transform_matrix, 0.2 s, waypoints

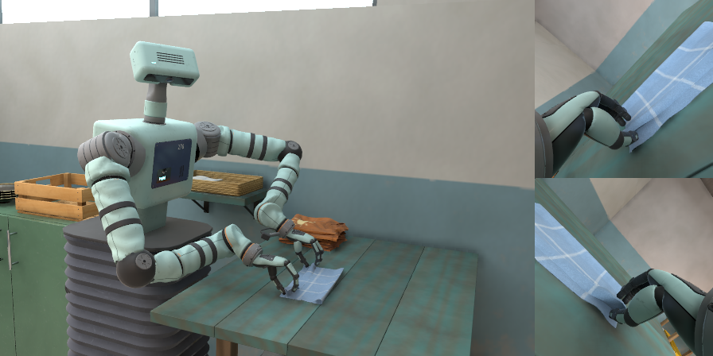R 494 -39 821, 47 0 -89, 88 2 47, 19, tips 13 24 105, 18 55 105, 3 56 105. L 480 188 821, 33 2 -95, -94 -9 -33, 19, tips 13 -24 104, 18 -55 105, 3 -56 106. Base. Camera 935 -1215 1324, -39 90 -16, 91 40 3
right matrix: -0.015 0.885 0.466 0.494 1.000 0.016 0.002 -0.039 -0.006 0.466 -0.885 0.821; gripper: 0.019; thumb: 0.013 0.024 0.105; index: 0.018 0.055 0.105; middle: 0.003 0.056 0.105
left matrix: 0.093 -0.941 0.325 0.480 -0.996 -0.091 0.022 0.188 0.008 -0.326 -0.945 0.821; gripper: 0.019; thumb: 0.013 -0.024 0.104; index: 0.018 -0.055 0.105; middle: 0.003 -0.056 0.106
base: 0.000 0.000 0.000

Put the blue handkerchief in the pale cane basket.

right matrix: 0.001 0.971 0.240 0.493 1.000 0.000 -0.005 -0.038 -0.005 0.240 -0.971 0.821; gripper: 0.018; middle: 0.003 0.055 0.105
left matrix: 0.095 -0.985 0.141 0.481 -0.995 -0.095 0.007 0.187 0.006 -0.141 -0.990 0.821; gripper: 0.021; thumb: 0.013 -0.023 0.105; index: 0.018 -0.056 0.105; middle: 0.004 -0.055 0.106
